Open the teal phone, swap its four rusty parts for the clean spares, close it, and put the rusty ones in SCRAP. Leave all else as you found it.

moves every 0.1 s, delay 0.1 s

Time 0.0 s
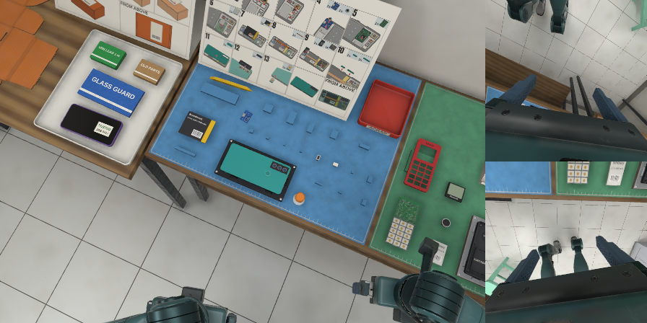C573 R569704244500600500599500484110e629681208 L480687237501600500401501517110e414663218

hold
B501501499
B504504498
B508508496
B512513494
B515517492
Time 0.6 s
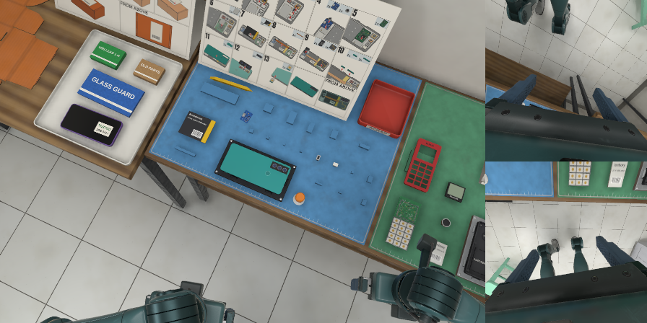C573 R569704245500600501599500483110e628681210 L479687239501600500402501517110e414663220

B518521490
B521523488
B525526487
B527529486
B529532485
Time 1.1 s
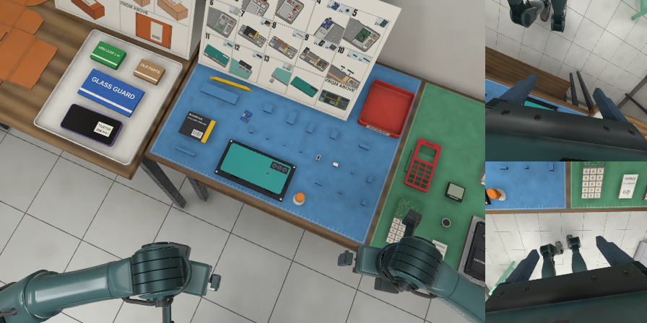C573 R562704258500600501598500479110e620681218 L473687256501600500402501522110e407663238

B531534483
B532534483
B534535482
B534536482
B534537482
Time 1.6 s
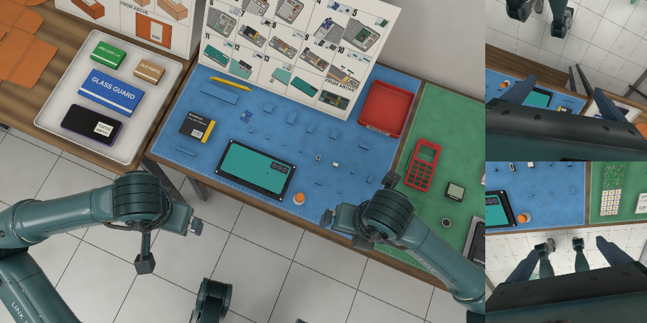C573 R554704276500600500596500472110e610681233 L465687280501600500404501528110e398663266

B534537482
B533535482
B532534483
B530533484
B528530485
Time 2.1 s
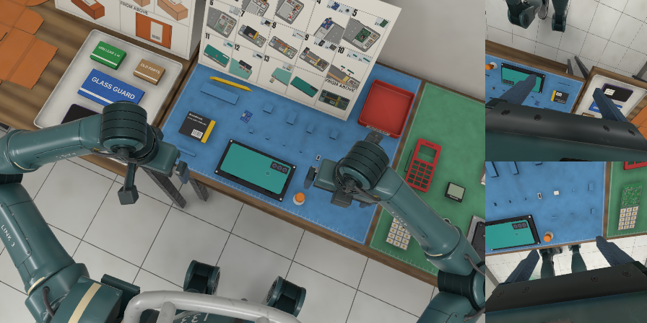C573 R547704296500600500594500466110e599681249 L458687306500600500406501535110e391663296

B525527486
B523525488
B520522489
B517518491
B513514493
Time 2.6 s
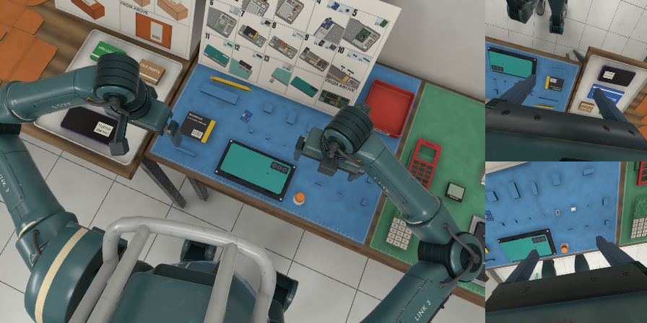C573 R543704310500600500592500461110e593681261 L454687325501600499408501539110e386663319

B509510495
B505506497
hold
hold
hold
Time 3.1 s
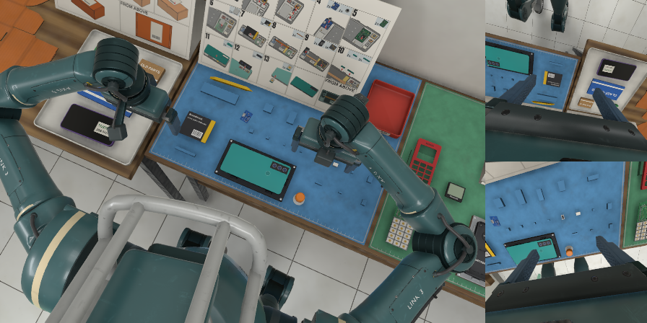C573 R542704314500600500592500460110e590681265 L454687329501600500409501540110e385663327

hold
R498501499500501501500
R496501497499502503500
R493501496498502506500e503499497
R490502495498504508500e505500494
